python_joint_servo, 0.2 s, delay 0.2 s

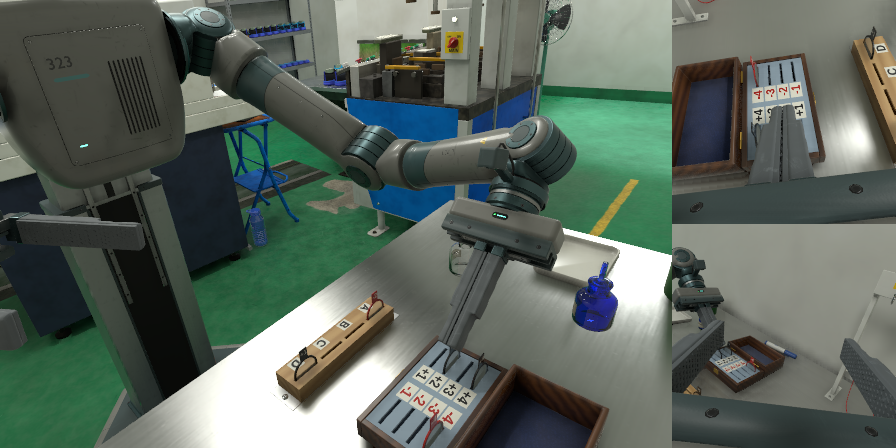R joints 12 32 6 138 -123 56 -7, 589 -221 260, 81 58 -7, 59 -81 9, 128. L joints 54 15 -23 62 -103 92 -67, 751 76 68, 0 -76 -64, -100 0 0, 0. Torso joints 709. Camera 932 -271 428, -63 62 -47, 73 68 -9
right.servo_j([0.205, 0.557, 0.107, 2.411, -2.151, 0.981, -0.131])
right.gripper.move(0.128)
left.servo_j([0.941, 0.255, -0.410, 1.081, -1.797, 1.613, -1.165])
left.gripper.move(0.000)
torso.move(0.709)

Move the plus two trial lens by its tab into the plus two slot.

left.servo_j([0.941, 0.254, -0.411, 1.078, -1.797, 1.612, -1.167])
left.gripper.move(0.015)
